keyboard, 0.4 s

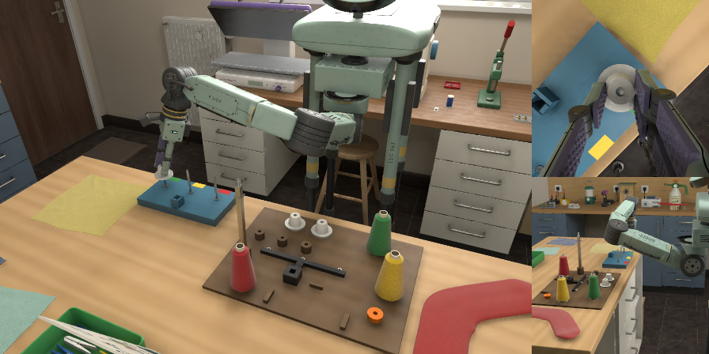R -302 581 1008, -30 95 -10, -30 0 95, 27. Base. Camera 1576, -2 53 85, 100 3 0

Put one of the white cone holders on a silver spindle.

> f32 x27
